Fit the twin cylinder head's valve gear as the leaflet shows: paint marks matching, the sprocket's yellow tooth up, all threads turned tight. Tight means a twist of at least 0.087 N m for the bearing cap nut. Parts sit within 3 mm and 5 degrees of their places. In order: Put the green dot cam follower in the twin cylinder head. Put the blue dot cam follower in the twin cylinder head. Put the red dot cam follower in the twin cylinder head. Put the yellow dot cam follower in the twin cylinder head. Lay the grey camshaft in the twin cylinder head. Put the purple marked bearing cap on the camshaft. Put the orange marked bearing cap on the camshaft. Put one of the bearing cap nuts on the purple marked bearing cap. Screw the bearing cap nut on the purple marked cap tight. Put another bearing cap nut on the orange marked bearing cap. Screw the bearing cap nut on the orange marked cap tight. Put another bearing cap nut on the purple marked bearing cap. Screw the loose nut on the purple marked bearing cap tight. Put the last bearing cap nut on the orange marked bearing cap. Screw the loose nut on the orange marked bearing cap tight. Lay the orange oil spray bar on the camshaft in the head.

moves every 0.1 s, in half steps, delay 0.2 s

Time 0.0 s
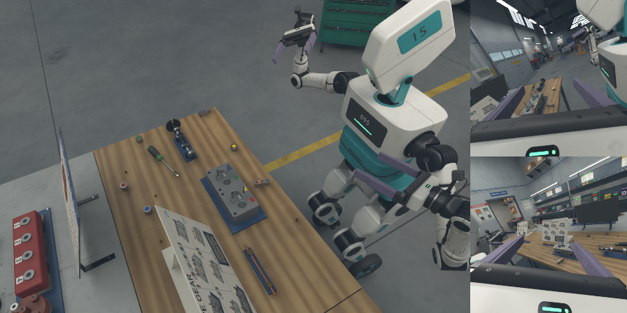C547 R546655525464511407418543537128e574723589 L590672399433507574574522564128e659738355

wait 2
L499500503
L496498506501502497500
L493496511503504497500e483496496
L491494516505506496500e473498497
L486492520504508494500e470492494
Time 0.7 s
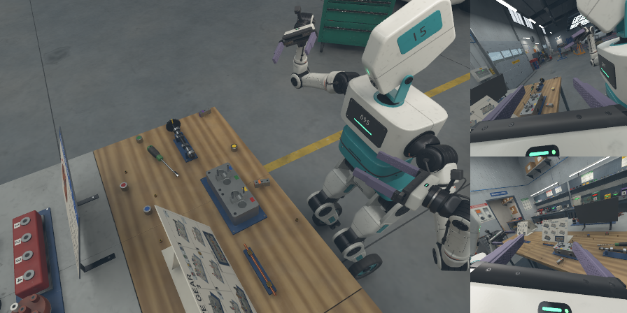C547 R546655525464511407418543537128e574723589 L589672400434508575575520563128e659737355

L486492525503508492500e469488492
L485490529505508490500e465488492
L483490534505510490500e460484491
L481490541504510488500e456480491
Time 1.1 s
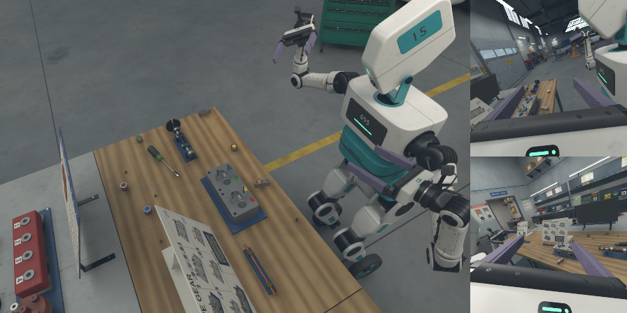C547 R546655525464511407418543537128e574723589 L586670405439509579579514559128e653736354

L481490546503510486500e453474490
L480490550501512485500e452470491
L482492554500512483500e450464491
L483494558497510482500e450458491
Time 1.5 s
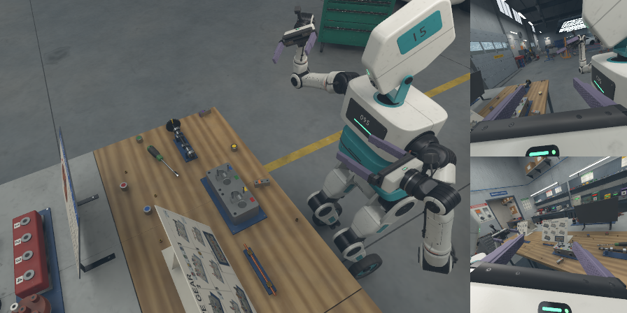C547 R546655525464512407418543537128e574723589 L582668415447513584585504553128e643731351

L483496562494508479500e450452491
L484500564492506478500e450446493
L484506564490504478500e453442494
L485512563487502477500e457438495
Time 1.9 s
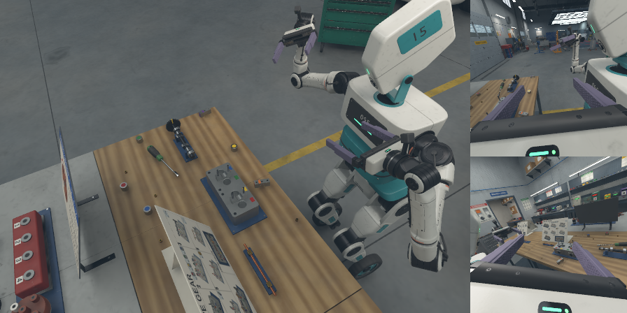C547 R546655525464511407418543537128e574723589 L578667428457524587589492546128e631721349

L486516559485498478500e464432496
L484522555483494477500e468428499
L483528551481490477500e471422502
L482532543480488480500e478420504
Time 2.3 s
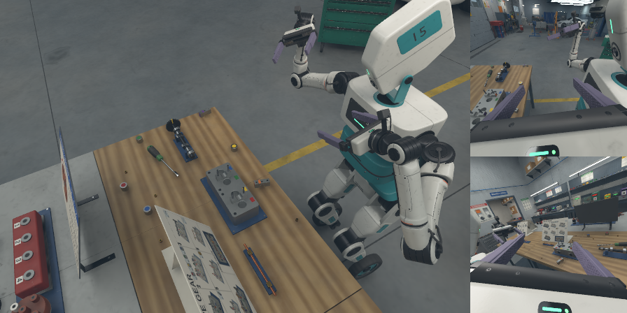C547 R546655525464512407418543537128e574723589 L575670442463541583586482547128e621707349

L480534533480484480500e485422506
L479536523480480480500e490422508
L475538514479476484500e497422510
L474538504478474487500e501422513
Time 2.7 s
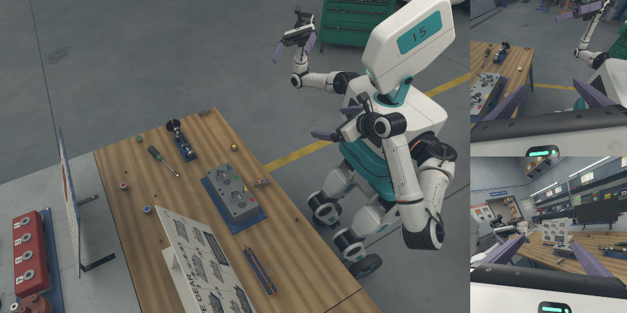C547 R546655525464512407418543537128e574723589 L571677451464560571577477559128e616689350

L472536494479472489500e507424512
L471534485481472490500e514428514
L472530476483470494500e516434515
L472524470483470496500e519438516
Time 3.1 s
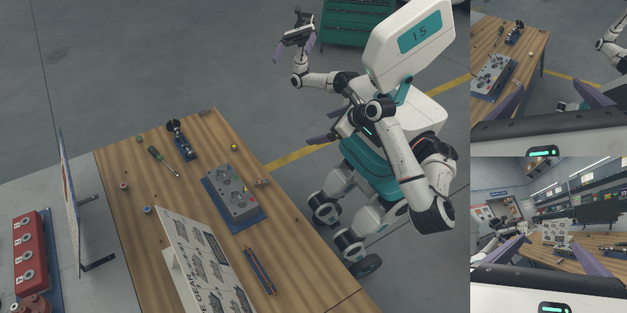C547 R546655525464511407418543537128e574723589 L565686451458574552561481577128e615671353

L472518466484470497500e521442516
L473514461487470499500e521448516
L476510460487472501500e523454515
L479506461490476502500e523460515
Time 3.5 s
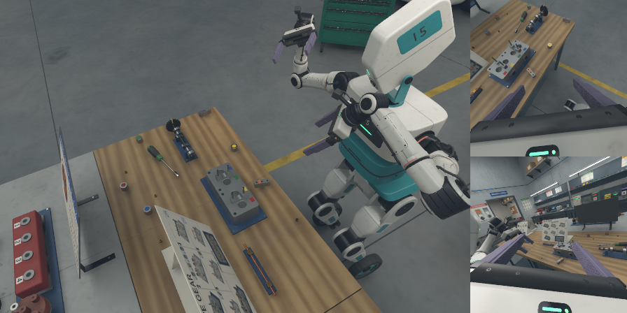C547 R546655525464511407418543537128e574723589 L558691445451581531541489591128e620657356

L482504464492478501500e520466514
L485500467493480503500e518470513
L488498473493484503500e514476510
L492500478494488502500e512482508
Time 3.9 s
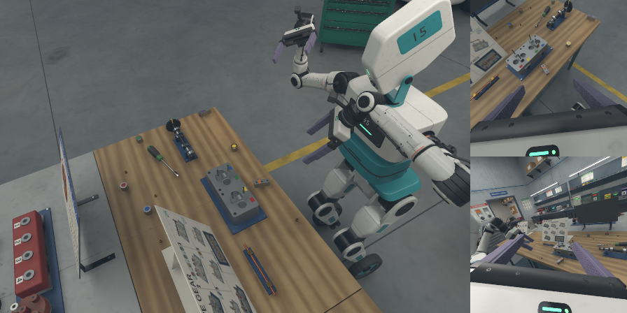C547 R546655525464511407418543537128e574723589 L553693436446583516523496597128e624648359

L494500483496492501500e510488505
L496498491498494501500
L499498496
L500500500500500500500
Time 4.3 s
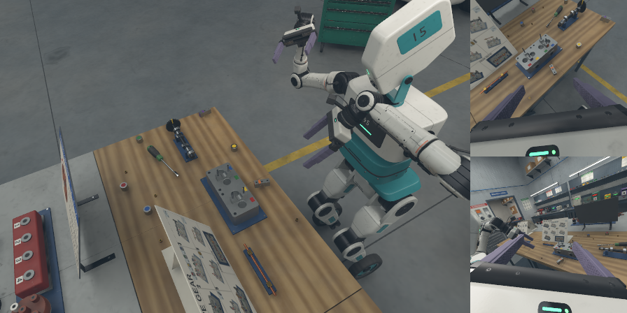C547 R546655525464511407418543537128e574723589 L552692432443582508515500599128e627644361

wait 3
R499500498
R498502494
R497502493501498497500e492496497
R494502489503498497500e488494496
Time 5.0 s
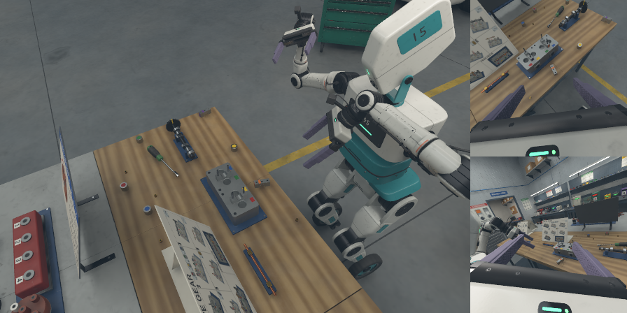C547 R546655525464511407418543537128e574723589 L552692432443582508514500599128e627644361

R492504486503498497500e487492494
R493504481505496496500e488492496
R492506478504496494500e485490493
R489506476504498494500e482490492
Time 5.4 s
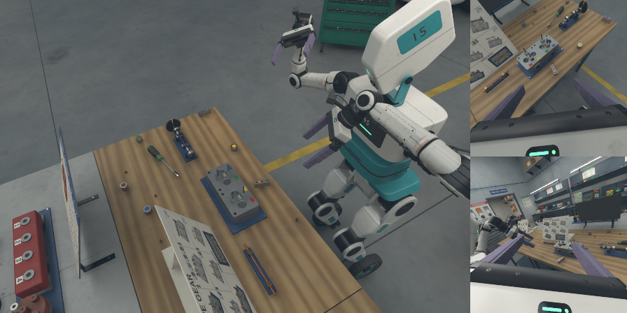C547 R545656522466514407418544537128e572722588 L552692431443582508514500599128e627644361

R488508473507498495500e479488491
R489508470509496495500e478484491 L500500500
R490510467510496492500e478482491
R488512464510498492500e478480491
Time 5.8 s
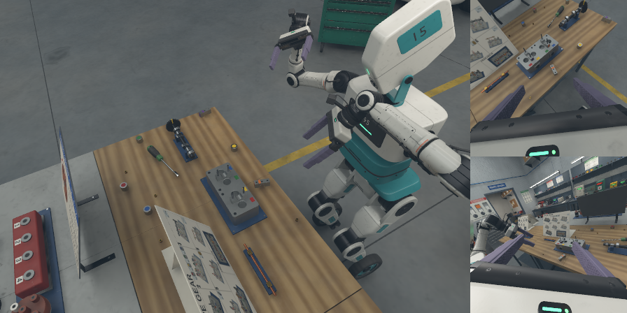C547 R542658516469520407419546537128e568719587 L552692431443582508514500599128e627644361

R488512464511498494500e477478490
R488514464513498495500e477476490
R486516463514500492500e477474490
R488518462514502492500e479472491
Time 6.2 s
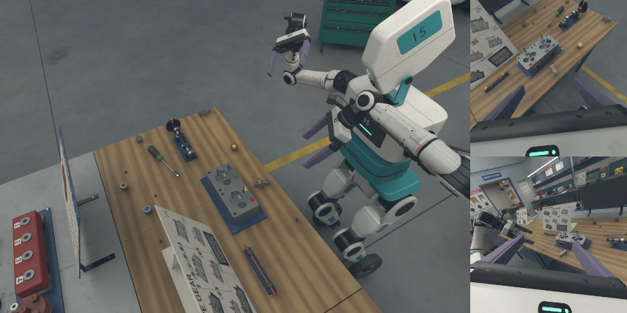C547 R540660508473530409421548539128e563714585 L551692431443582508514500599128e627644361

R486518463515504494500e479470489
R487520464518504496500e479468489
R485524467518504496500e484464491
R483526472518506496500e486466492
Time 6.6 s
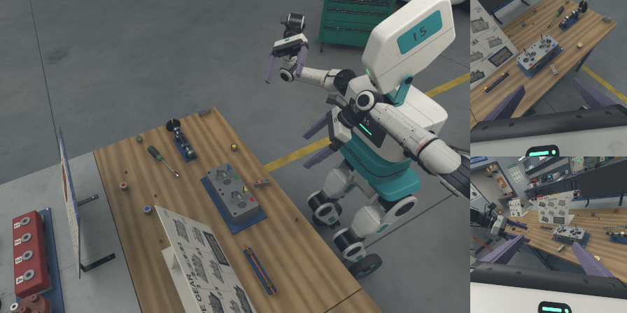C547 R536665500473543414425547546128e558708583 L552692431443582508514500599128e627644361

R483526477519508495500e487464494
R481526479520510497500e490462495
R478526483518512497500e496462500
R478528487518514497500e495464498
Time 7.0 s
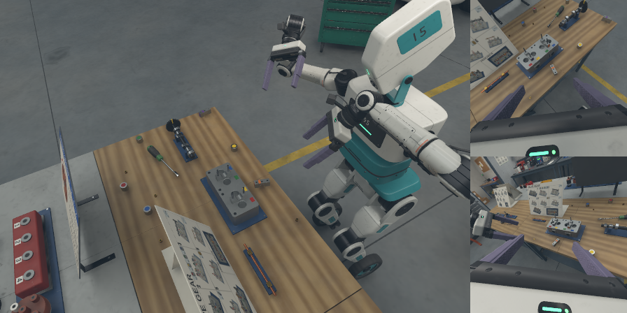C547 R532671494471557423429541557128e554699581 L551692431443582508514500599128e627644361

R476528494518516497500e498462501
R475528501519516499500e503464503 Le499498498
R472528506519518499500e506464504
R472528511517518500500e505468502
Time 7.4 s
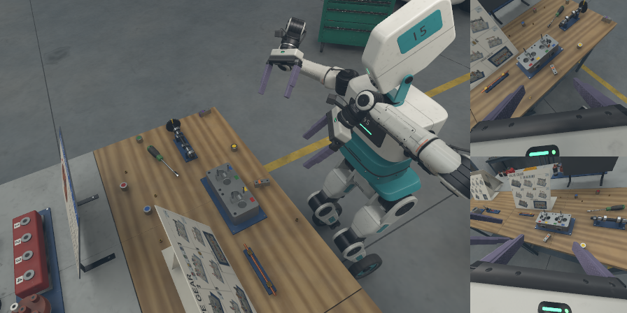C547 R527677491464568436437533571128e553691581 L551692431443582508514500599128e627644361

R471524515517518500500e506470504
R473524519515520501500e508470505
R472522523515520501500e511470507
R472520528513520501500e514472508
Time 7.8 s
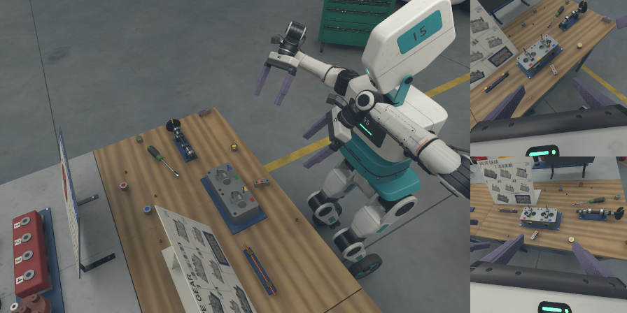C547 R521683494457576452449523583128e554683581 L551692431443582508514500599128e627644361

R473516530513520501500e511476507
R475516531511518502500e510480505
R477514530511518502500e511480507
R478514532511518500500e511480507
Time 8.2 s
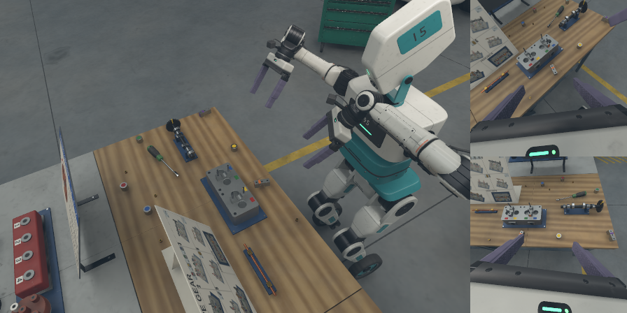C547 R515687500450580468462513592128e556677583 L552692432443582508514500599128e627644361

R480512531509518501500e511484507
R482512530507516502500e511488507
R485508529507514502500e511488507
R486506526505512502500e510490505
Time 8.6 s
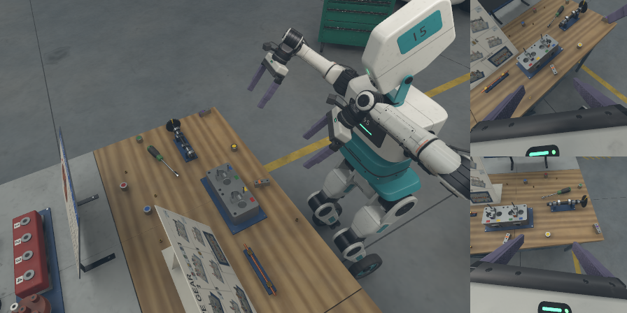C547 R510690507446582481475506597128e559673584 L552692431443582508514500599128e627644361

R490506523505510502500e508494505
R491506521504510500500e506494504
R491504516504508500500e506492504
R494504513503506501500
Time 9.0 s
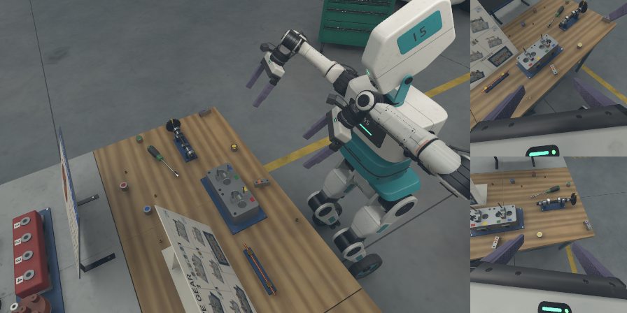C547 R507692513444582489484502599128e561671585 L551692431443582508514500599128e627644361

R497502508
R498502505500502500500
hold
hold
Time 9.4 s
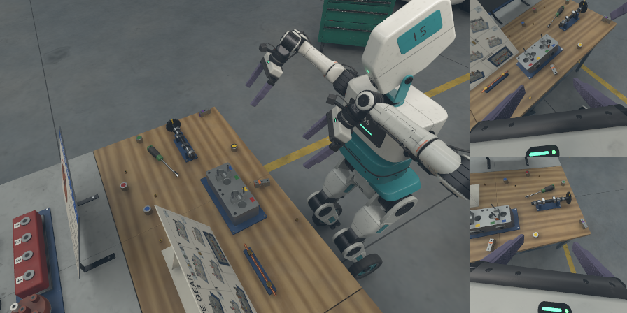C547 R506692516443582493488500599128e562671586 L552692431443582508514500599128e627644361

hold
B500500497
B500500489
B500500478
R501500502 B500500467
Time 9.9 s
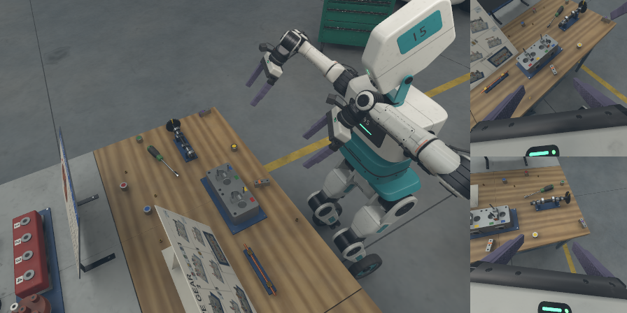C547 R506692517443582493489500599128e562671586 L551692432443582508515500599128e627644361

L499500503 B500500456
R501500502 B500500447
R501500502 B500500439
R501500502 B500500433
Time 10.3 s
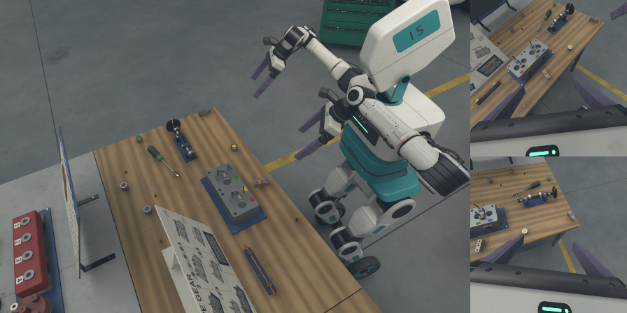C547 R512692533443582500500500600128e573671594 L546692443445582515526500597128e615644364

B500500429
B500500426
B500500425
B500500425
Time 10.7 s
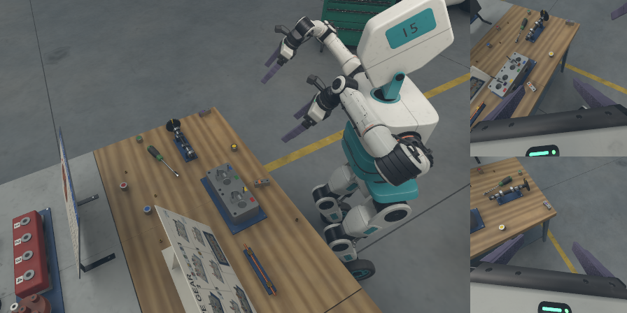C547 R527692560444582512521501598128e599671606 L541692465449582526546500589128e593644372

B500500428
B500500433
L500500500 B500500440
B500500447
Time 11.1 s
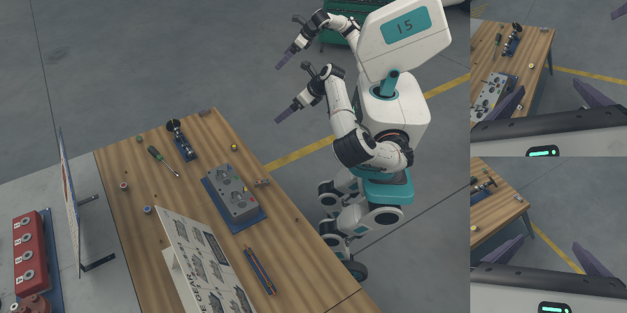C547 R549693584448582524543501590128e630671613 L541692489457582537565500576128e570644387

B500500456
B500500466
L499500498 B500500477
R497500499 B500500489
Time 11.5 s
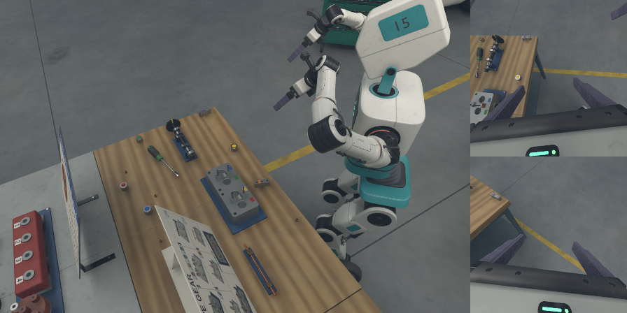C547 R567693598452582532557501582128e653671614 L544692505463582543576500565128e556644401

R497500497 L499500498 B503500497
L499500498 B512500501
R498500501 B524500501
B535500500
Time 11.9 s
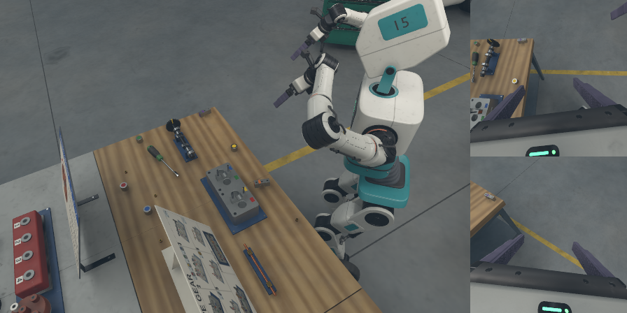C547 R569692600453582534559501581128e658671613 L545692508464582545578500563128e552644405

B545500500
B552500500
B558500500
B562500500
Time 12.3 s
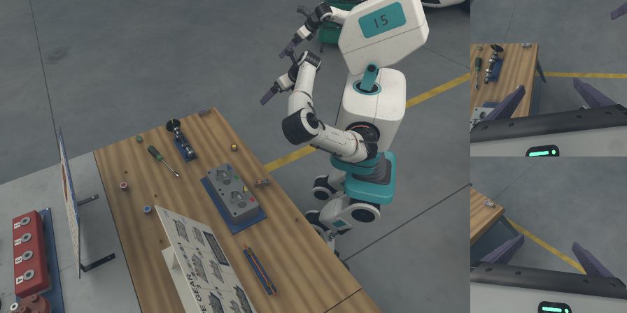C547 R553692606453582534559501581128e644671618 L529692514464582545578500563128e539644410

B563500500
B562500500
B559500500
B554500500
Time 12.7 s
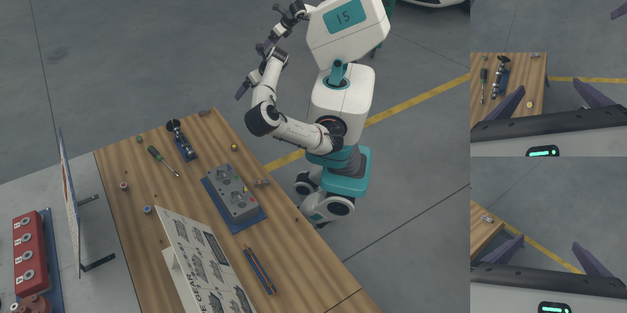C547 R527692617453582534559500581128e619671628 L502692524464582544578500563128e513644420

B547500500
B538500500
B528500500
B517500500
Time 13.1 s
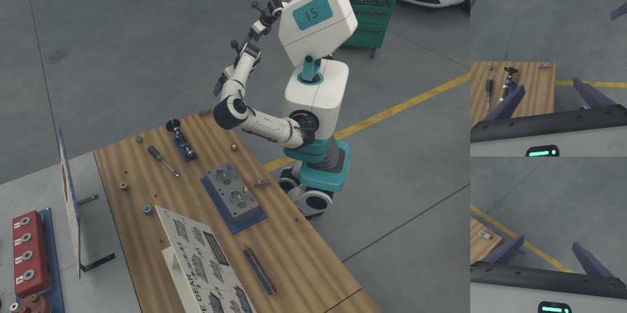C547 R505693625454582534559500581128e596671637 L480693532464582544578500563128e490644429

B506500501
B500500505
B499500511
B500500518
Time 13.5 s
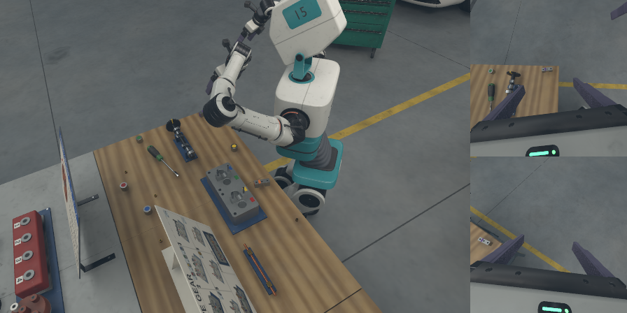C547 R499693627454582533559500581128e588671640 L475693534464582544578500563128e482644432

B501500525
R497500499 L499500498 B501500532
B500500539
B500500546
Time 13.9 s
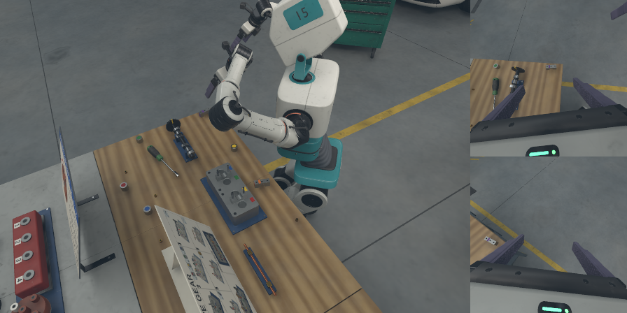C547 R492692622451582530553500584128e581671641 L473692528461582542573500568128e487644427

B500500551
B500500556
R499500498 B500500562
L499500498 B500500566
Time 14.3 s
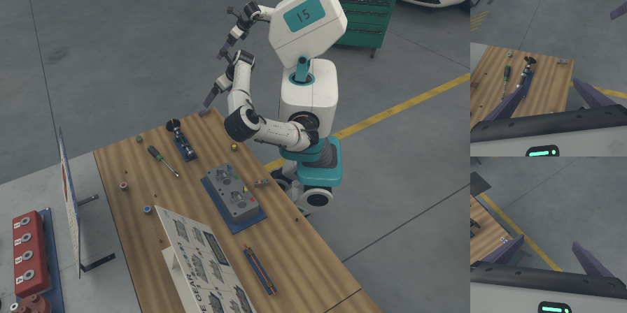C547 R475692608447582523540500591128e562670640 L471692512455582536563500578128e498644415

B500500570
B500500573
L502500499 B500500576
B500500579
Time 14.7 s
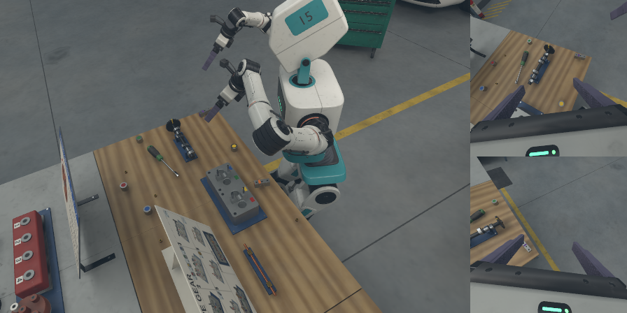C547 R455692585444582511520500598128e534670635 L472692490449582526545500589128e518644401

B500500581
B500500581
B500500581
R500500500 B500500581
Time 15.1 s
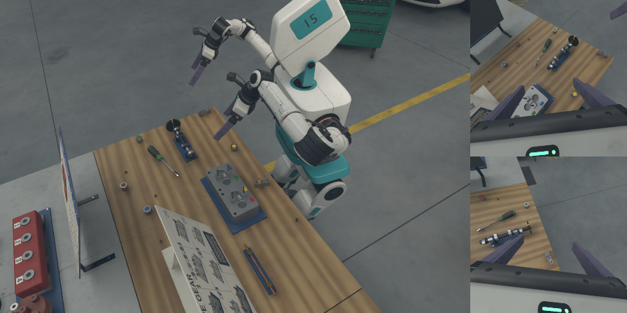C547 R439692553443582497495500600128e503670621 L478692465444582512521500598128e545644390

B500500580
B500500578
B500500575
B500500573
